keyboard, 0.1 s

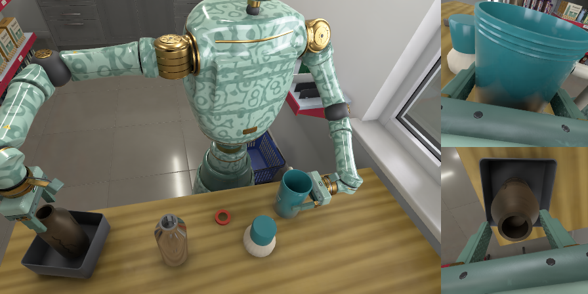R -411 600 308, 0 100 1, 16 0 -99, 72. L 274 728 464, -97 18 -19, -19 0 98, 93. Base. Camera 817, 4 73 68, 100 -5 0

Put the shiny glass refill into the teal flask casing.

R> r13 q3 L> x6
